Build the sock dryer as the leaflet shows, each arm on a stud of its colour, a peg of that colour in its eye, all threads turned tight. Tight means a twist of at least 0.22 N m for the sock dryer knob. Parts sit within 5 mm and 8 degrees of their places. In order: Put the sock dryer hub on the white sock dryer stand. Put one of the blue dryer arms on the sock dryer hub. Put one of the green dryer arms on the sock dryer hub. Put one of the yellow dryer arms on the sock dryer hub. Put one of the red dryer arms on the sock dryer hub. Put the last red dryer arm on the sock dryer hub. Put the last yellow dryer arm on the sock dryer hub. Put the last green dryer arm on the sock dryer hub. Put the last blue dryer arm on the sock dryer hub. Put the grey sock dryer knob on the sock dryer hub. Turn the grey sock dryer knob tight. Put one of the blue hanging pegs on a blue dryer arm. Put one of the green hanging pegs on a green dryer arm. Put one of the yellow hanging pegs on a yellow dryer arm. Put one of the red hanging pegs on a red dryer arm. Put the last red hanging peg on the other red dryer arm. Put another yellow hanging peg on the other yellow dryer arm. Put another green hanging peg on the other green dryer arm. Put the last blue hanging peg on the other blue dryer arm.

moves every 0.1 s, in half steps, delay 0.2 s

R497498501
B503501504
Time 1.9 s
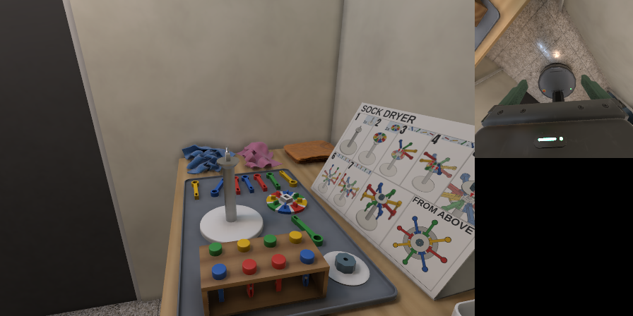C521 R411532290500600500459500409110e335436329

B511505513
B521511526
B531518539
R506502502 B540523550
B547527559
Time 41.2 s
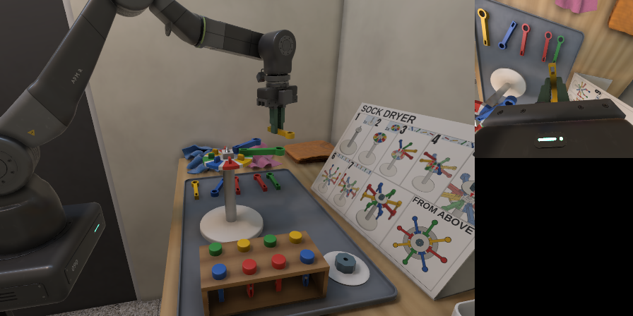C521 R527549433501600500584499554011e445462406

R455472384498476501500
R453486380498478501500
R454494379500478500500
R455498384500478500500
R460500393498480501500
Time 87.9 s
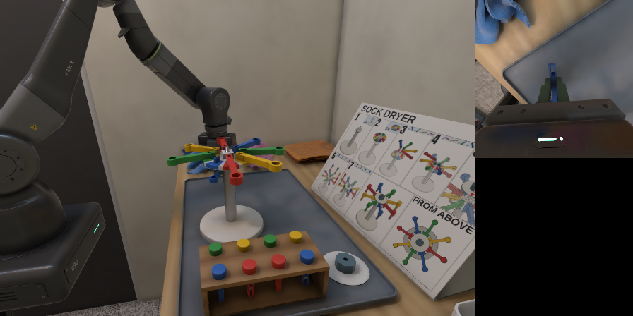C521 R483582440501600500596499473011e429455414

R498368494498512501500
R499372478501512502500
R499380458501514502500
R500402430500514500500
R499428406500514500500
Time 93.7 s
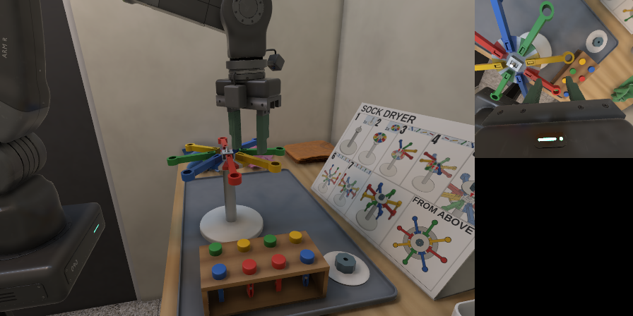C521 R508540366500600501579500438052e422441374

R614536459499508498500
R601562462499508498500
R584588465499510498500
R564608472500510497500
R546620478500508497500
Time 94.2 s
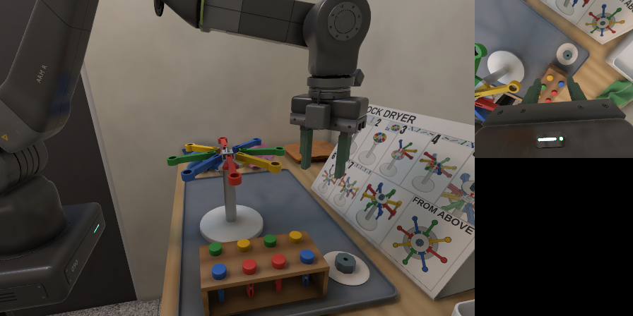C521 R539551355500600500574500432052e450458370

R530618483499506498500
R519606488499506498500
R510582493
R502554499
R498526501
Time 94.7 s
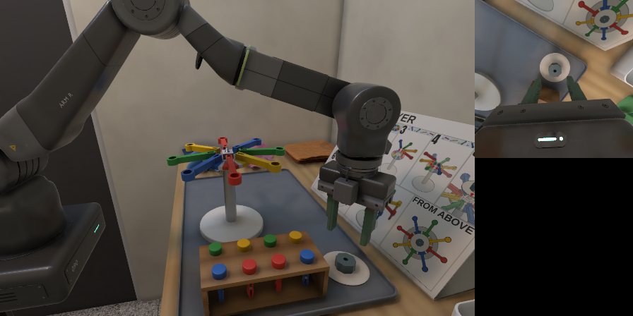C521 R549581349500600500569500427052e468477368

R498508501500500500500
hold
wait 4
R497498502
hold
hold
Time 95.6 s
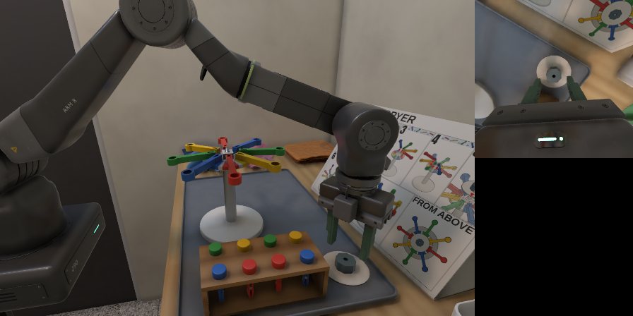C521 R549586349500600500569500427052e471481367

hold
R497508500
R497520500
R497532500
R498538501
R498534501
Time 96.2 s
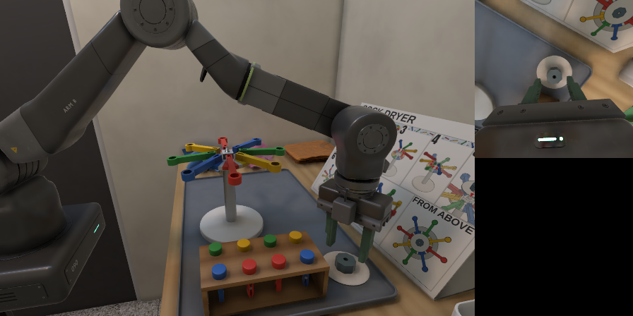C521 R549588349500600500569500427052e471482367

R498524501
R497512500
hold
R498498501
R498498501500500500460
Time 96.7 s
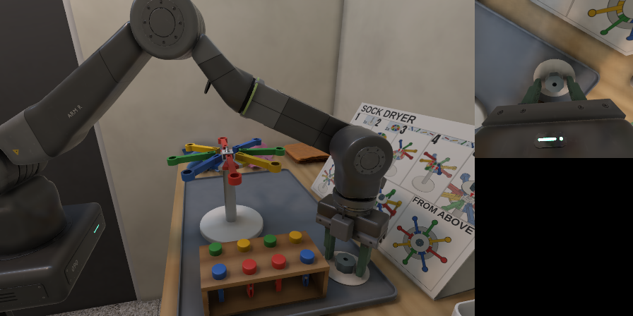C521 R549596349500600500569500427052e474486367

R498498501500500500460
R498498501500500500460
hold
R498498501500500500463
hold
hold
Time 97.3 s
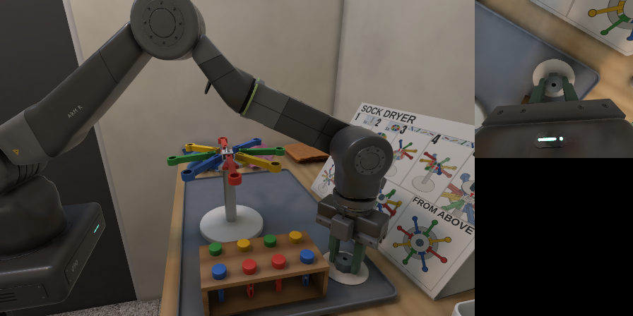C521 R549596350500600500569500427033e474486367

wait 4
R497486500
R497472500500498500500
R492448503500492500500
R488428507500482500500
R478406514499464498500
R470394520500448500500
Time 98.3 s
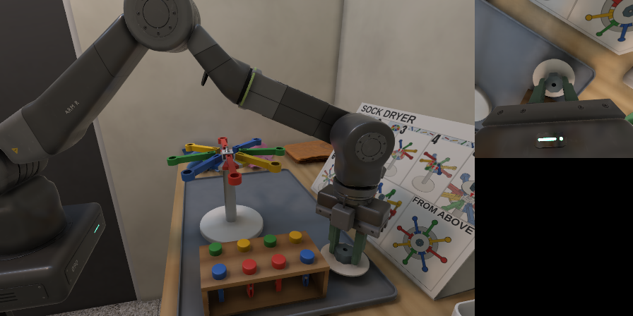C521 R549588350500600500572500430033e472482367

R465384524500438500500
R464384525500436500500
R460384527500434500500
R454388529500432500500
R445398536500428500500
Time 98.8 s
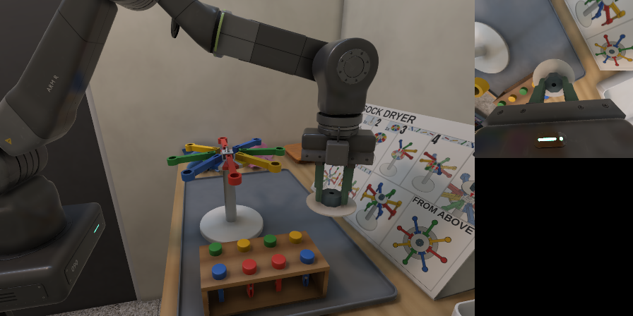C521 R540559355501600500597499475033e458465370

R431410544498424501500
R416430555498422501500
R407452562500422500500
R399476566501426502500
R398494567501432502500
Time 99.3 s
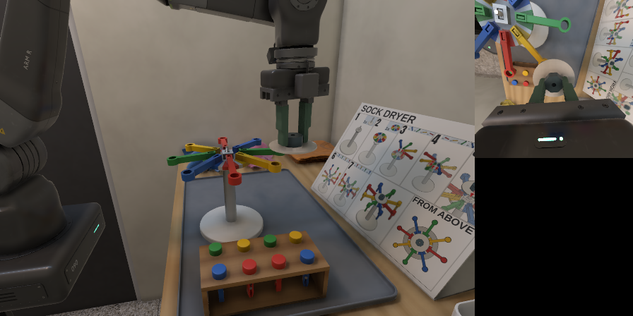C521 R523536367501600500590499543033e437448374

R404504565500438500500
R413506558500446500500
R431510544500458500500
R450514533500470500500
R470518517501482502500
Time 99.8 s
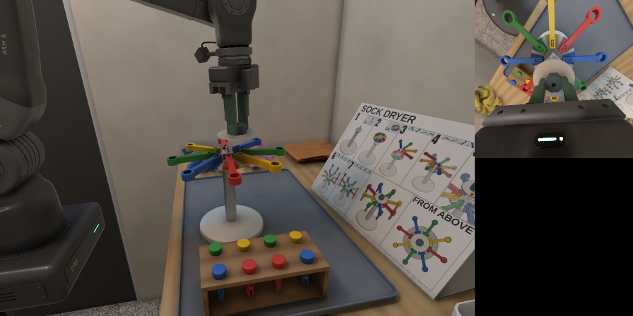C521 R498535384501600500552500586033e415438378

R488520507
R497514500500498500500
hold
hold
hold
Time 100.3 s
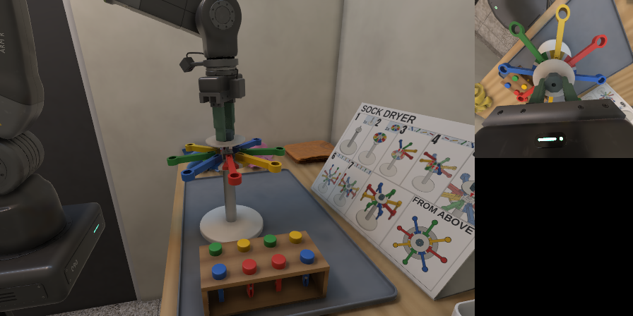C521 R493540387500600500541500591033e411437379

hold
hold
R500500500
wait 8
R500508497
R500516497501502502500
R502518499
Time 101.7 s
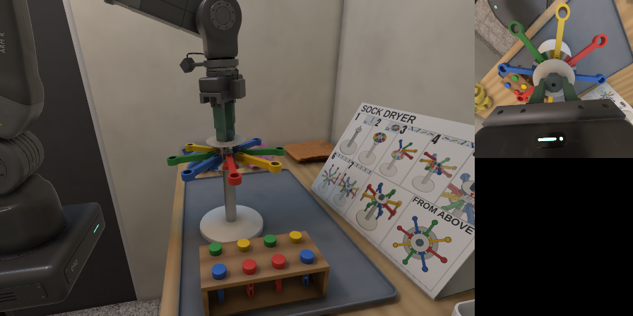C521 R493540387501600500541500591033e411437379

R500516500
R497514500
R497510500
R499506498
hold
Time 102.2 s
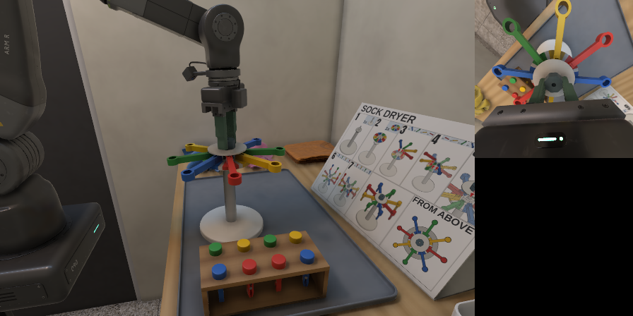C521 R493545387500600501542500591033e414438379

R499500498500500500500
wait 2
R499502498500514500500
R499502498500532500500
R499502498500560500500
R499502498500586500500
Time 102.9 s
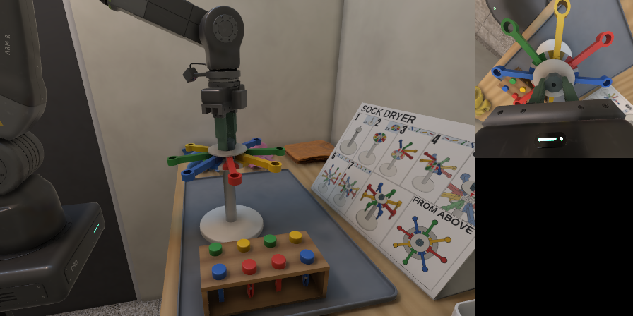C521 R493545387500600500545500589033e415438380

R499502498500604500500
R499502498500614500500
R499502498502618499500
R499502498502620499500
R499502498500620500500
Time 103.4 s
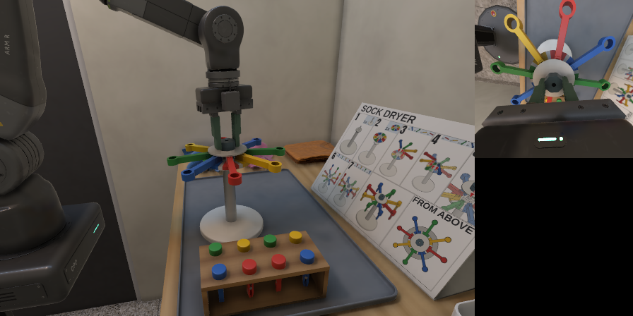C521 R493545387500600500595500530033e414438380

R499502498500618500500
R500500500502618499500
R500500500502620499500
R500500500502620499500
R500500500502620499500
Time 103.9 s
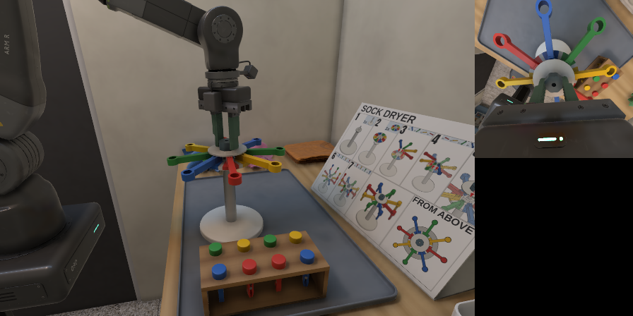C521 R493545387500600500571500429033e414438380

R500500500500618500500
R500500500500618500500
R499500498502620499500
R500500497500620500500
R500500497500618500500
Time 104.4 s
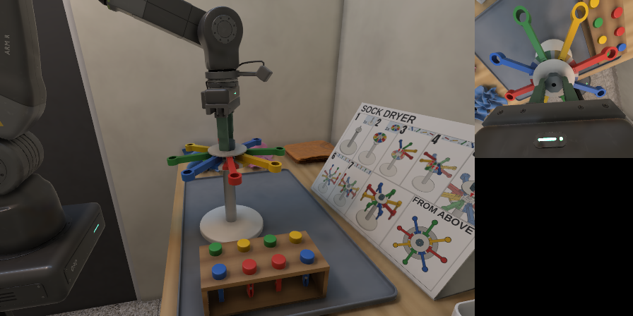C521 R493545387500600500469500405033e414438380

R499500498500618500500
R500500497500618500500
R500500497500616500500
R499500498500610500500
R499500498500598500500
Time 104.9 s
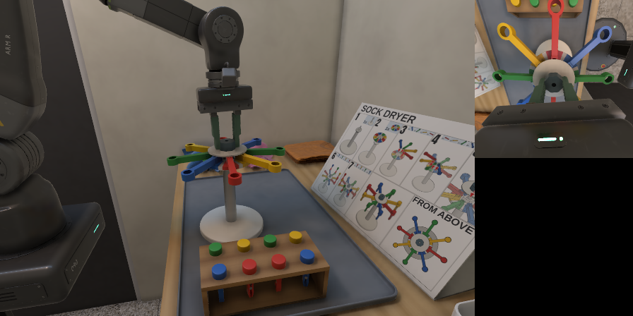C521 R493545388500600500401500485033e415438380

R499500498500572500500
R499500498500544500500
R499500498500522500500
R499500498500506500516
R499500498500500500500
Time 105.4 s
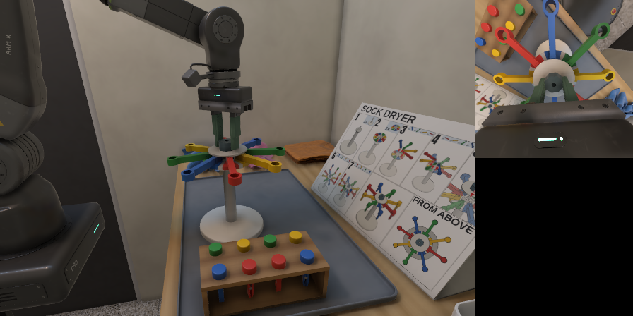C521 R493545388500600500418500558033e415438380

hold
hold
hold
hold
hold
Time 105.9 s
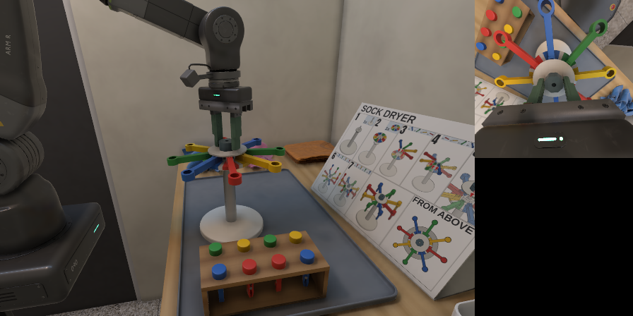C521 R493545387500600500420500560048e415438380

hold
R499498498500488500500
R499498498500470500500
R497498500500444500500
R497498500500420500500
R497500500502402499500
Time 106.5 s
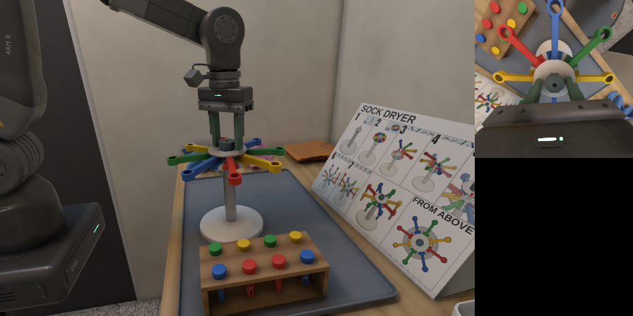C521 R493545387499600500412500547049e415438380

R499500498502392499500
R499498498500388500500
R497498500500386500500
R498500501500386500500
R499500498500388500500
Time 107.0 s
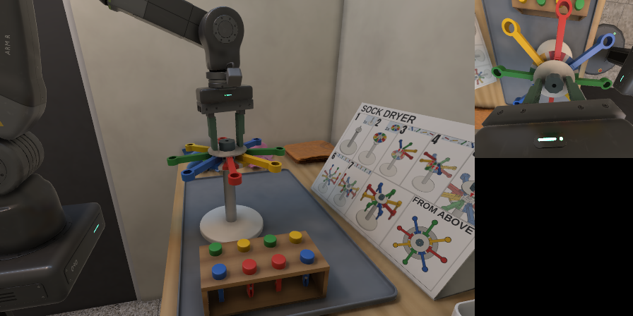C521 R493545387500600500411500455049e415438380

R499498498500388500500
R497498500500386500500
R497498500500386500500
R497500500500386500500
R500500500500386500500
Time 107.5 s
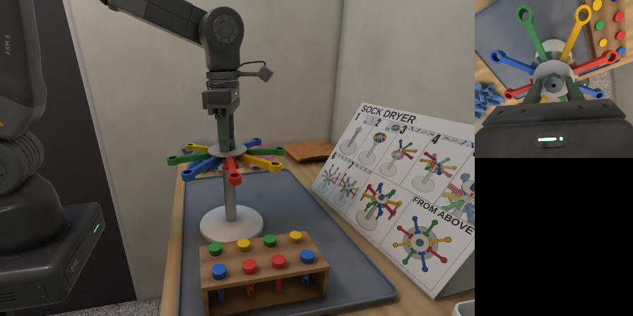C521 R493545387500600500495500400049e415438380

R500500500500386500500
R497498500500388500500
R497498500500388500500
R497498500502386499500
R499500498502386499500
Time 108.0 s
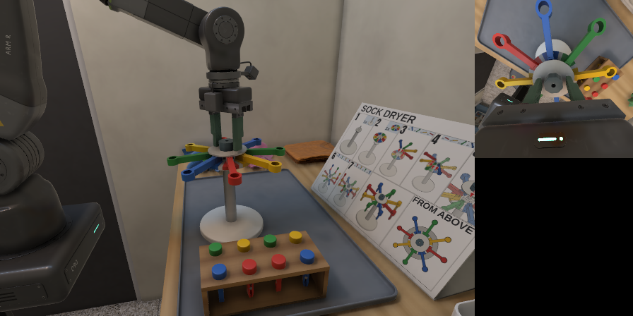C521 R493545387500600500584500446049e415438380

R499500498499386498500
R499500498499388498500
R497498500500396500500
R497498500500408500500
R498498501500432500500
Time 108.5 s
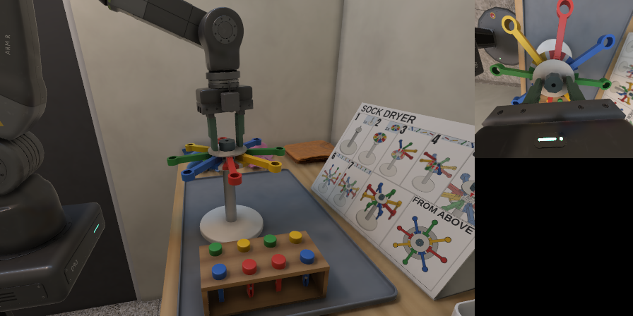C521 R493546387500600500589500546049e415438380

R499500498500458500500
R499500498500480500500
R497500500500494500460
R498498501500500500460
R499498498500502500460
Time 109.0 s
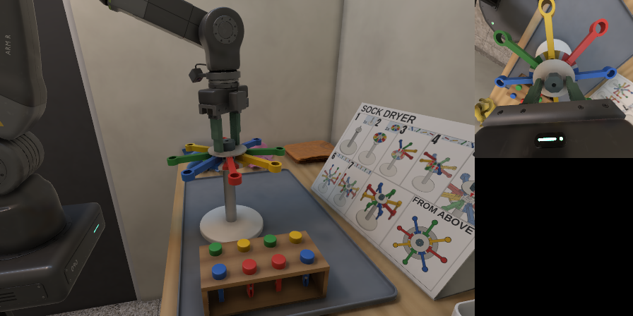C521 R493546387500600500560500580049e415438380

R499498498500502500460
R499500498502500499490
R497500500500500500490
R497500500500502500490
R497500500502512499500
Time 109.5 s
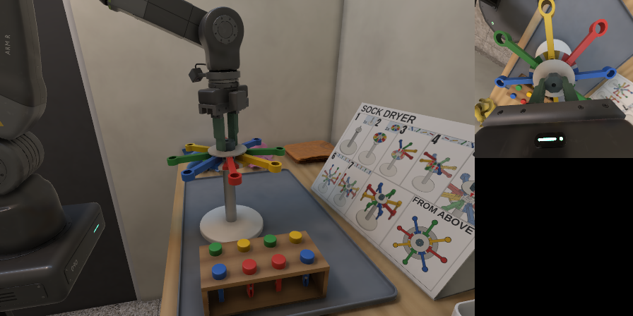C521 R493545387500600500560500580033e415438380

R499500498500528500500
R499500498500556500500
R499500498500580500500
R499500498500598500500
R499500498500608500500
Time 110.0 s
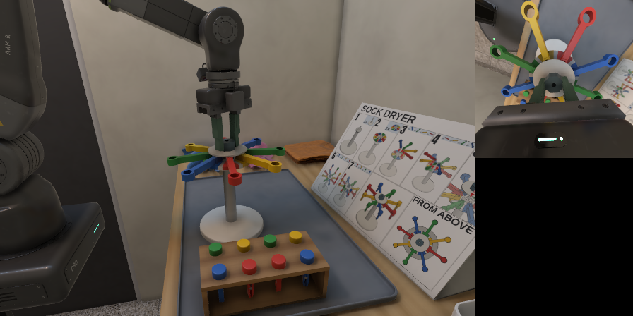C521 R493545387500600500581500558033e415438380

R500500500500612500500
R500500500500614500500
R500500500500614500500
R500500500500614500500
R500500500500614500500
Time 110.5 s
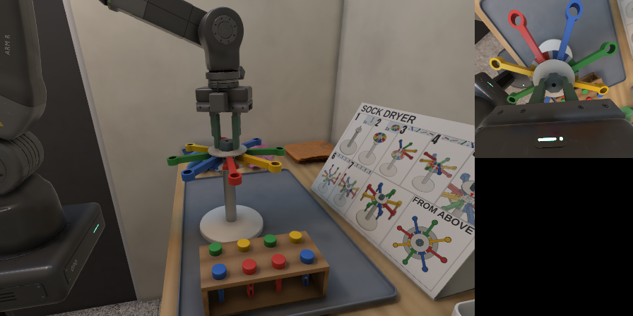C521 R493546387500600500592500462033e415438380

R500500500500614500500
R500500500500612500500
R500500500500612500500
R500500500500614500500
R500500500500614500500
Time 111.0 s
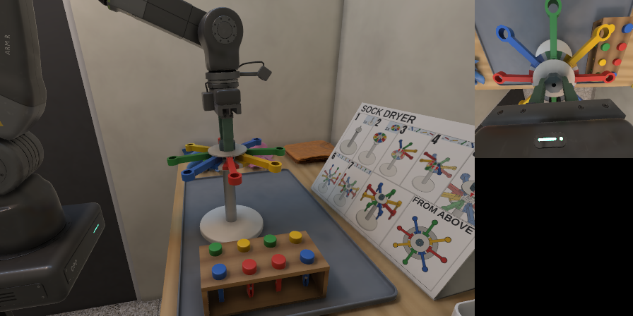C521 R493546387500600500512500401033e415438380

R500500497500614500500
R500500497500614500500
R500500497500612500500
R500500497500612500500
R499500498500614500500
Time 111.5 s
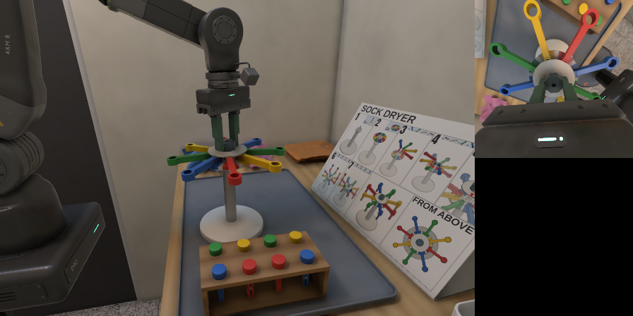C521 R493546387500600500420500441033e415438380

R499500498500612500500
R499500498500604500500
R499500498502592499500
R499500498502568499500
R499500498500542500500
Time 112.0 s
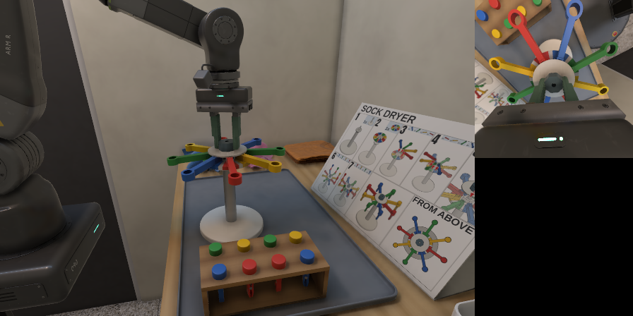C521 R493546388500600500407500536033e415438380

R499500498500520500500
R499500498502506499516
hold
R499500498500500500500
hold
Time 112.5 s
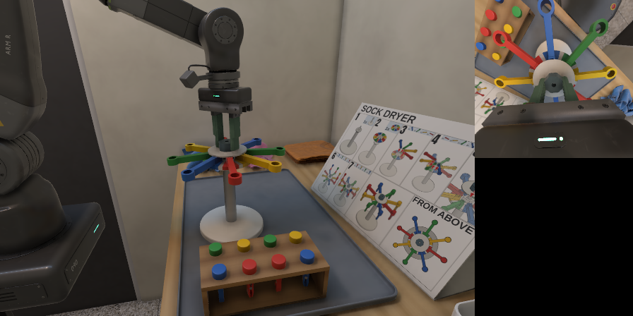C521 R493546387500600500420500560033e415438380

hold
hold
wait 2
R499498498500486500500
R499498498500470500500
R497498500500446500500
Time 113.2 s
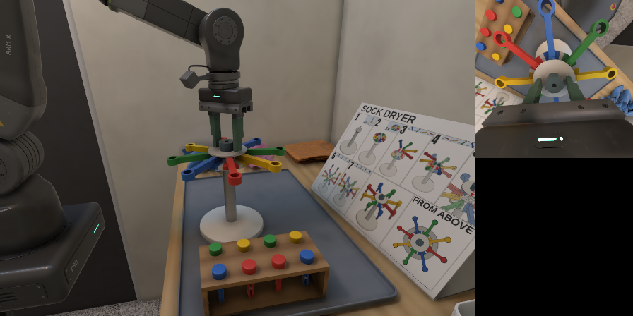C521 R493546387500600500419500559049e415438380

R497500500500420500500
R497500500500402500500
R499498498500392500500
R499498498500388500500
R497498500500386500500
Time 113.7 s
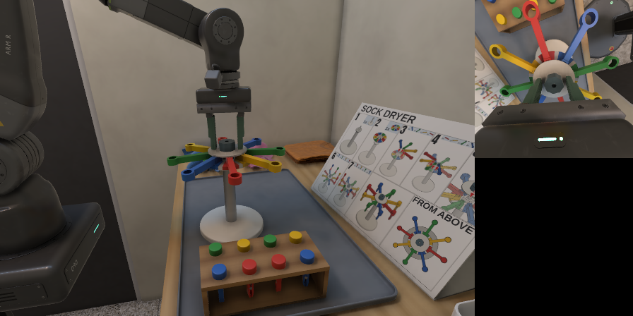C521 R493546387500600500400500496049e415438380

R498500501500386500500
R498500501500386500500
R499500498500388500500
R499498498500388500500
R497498500500386500500
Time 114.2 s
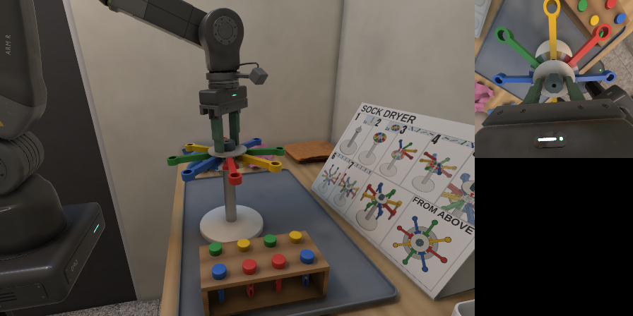C521 R493546387500600500455500411049e415438380

R497498500500386500500
R497498500500386500500
R500500500500388500500
R500500500500388500500
R499500498500386500500
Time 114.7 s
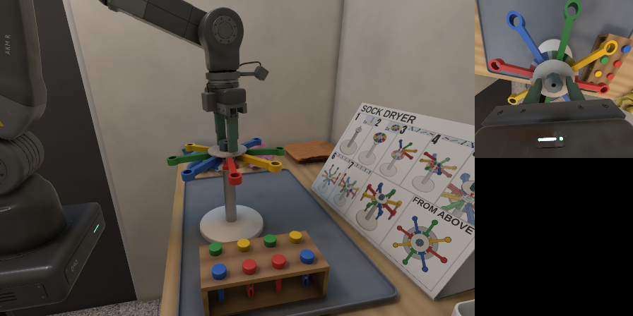C521 R493546387500600500555500416049e415438380

R497498500500386500500
R497498500500386500500
R497498500499386498500
R499498498500388497500
R497498500500396500500
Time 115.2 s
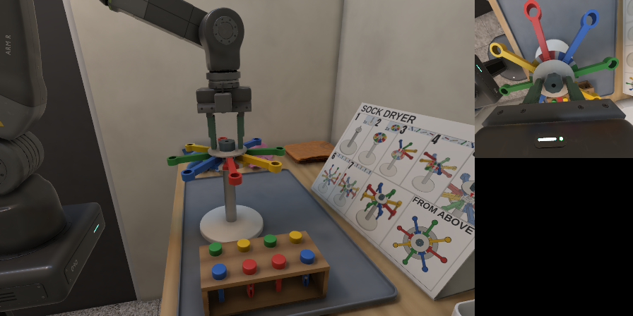C521 R493546387500600500600500507049e415438380

R497500500500408500500
R500500500500434500500
R499498498500460500500
R499498498500480500500
R497500500500494500460
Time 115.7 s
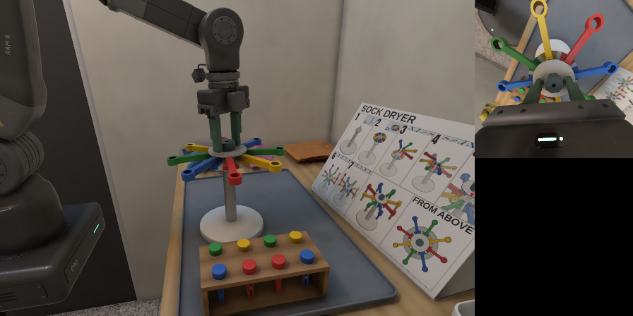C521 R493546387500600500565500576049e415438380

R497500500500500500460
R497500500500500500460
hold
R500498500
R499498498500500500467
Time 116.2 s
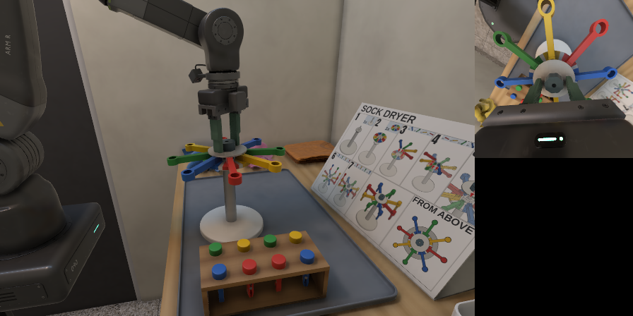C521 R493546387500600500560500580038e415438380

R499498498500502500500
R499498498500514500500
R499498498500530500500
R499498498500554500500
R499498498500580500500
R499498498500598500500
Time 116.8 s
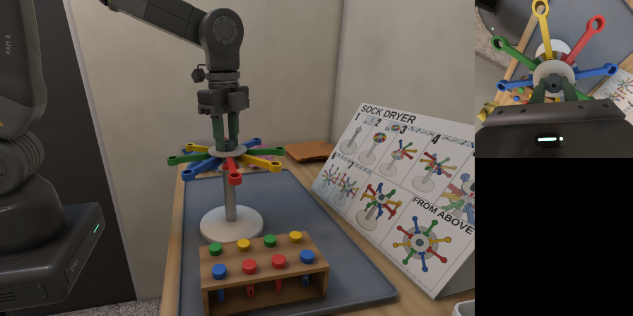C521 R493546387500600500568500573033e415438380

R499498498500608500500
R499498498500612500500
R499498498500614500500
R499498498500614500500
R499498498500614500500
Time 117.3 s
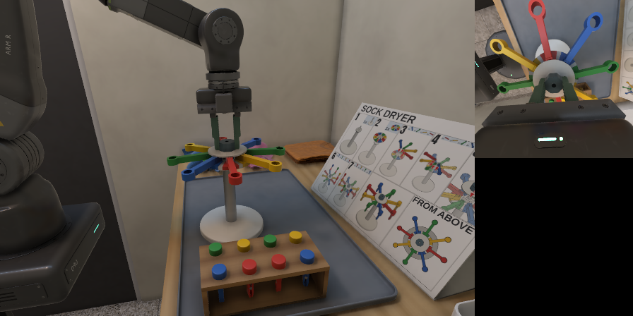C521 R493546387500600500600500492033e415438380

R499498498500614500500
R499498498500614500500
R499498498500612500500
R499498498500612500500
R499498498500614500500
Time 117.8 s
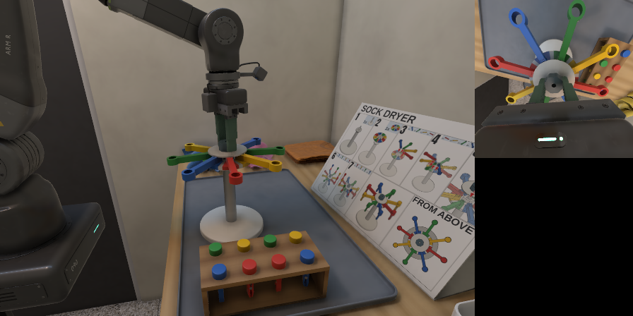C521 R493546387500600500542500409033e415438380

R499498498500614500500
R499498498500614500500
R499498498500614500500
R499498498500614500500
R499498498500614500500
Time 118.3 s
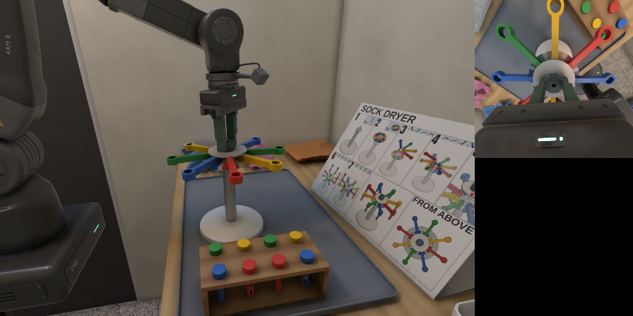C521 R493546387500600500442500419033e415438380

R499498498500614500500
R499498498500612500500
R499498498500604500500
R499498498500592500500
R499498498500566500500
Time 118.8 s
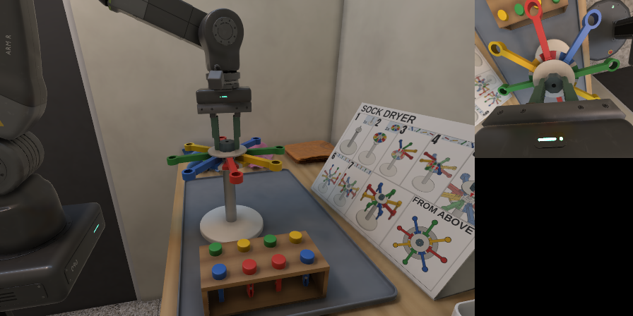C521 R493546387500600500401500511033e415438380

R499498498500542500500
R499498498500520500500
R499498498500506500516
hold
hold
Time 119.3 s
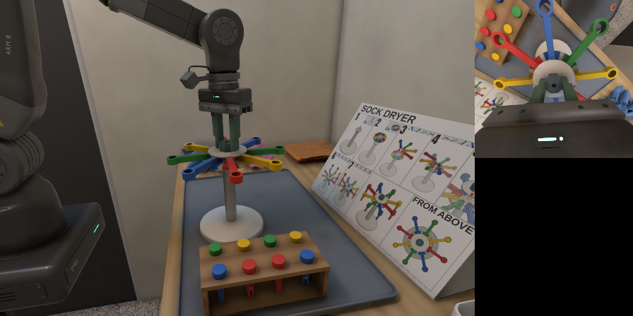C521 R493546387500600500420500560033e415438380

hold
hold
hold
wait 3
R497500500500488500500
R497498500500470500500
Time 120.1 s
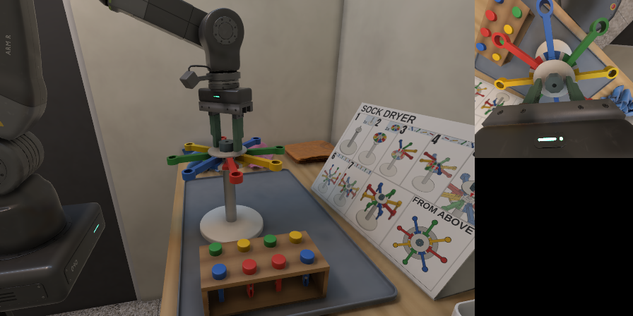C521 R493546387500600500420500560049e415438380

R498498501500444500500
R500498500502420499500
R499500498502402499500
R497500500499392498500
R497498500499388498500
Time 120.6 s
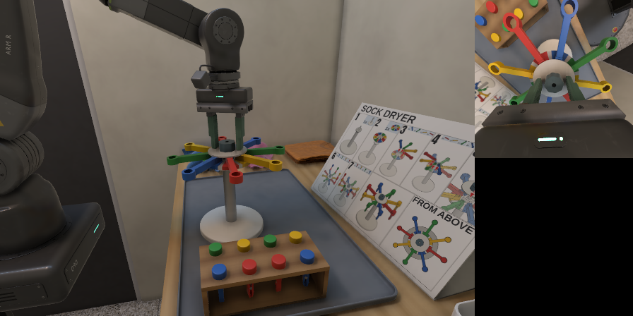C521 R493546387500600500403500525049e415438380

R497498500500388500500
R499498498500388500500
R499500498500386500500
R499500498500386500500
R497498500500386500500
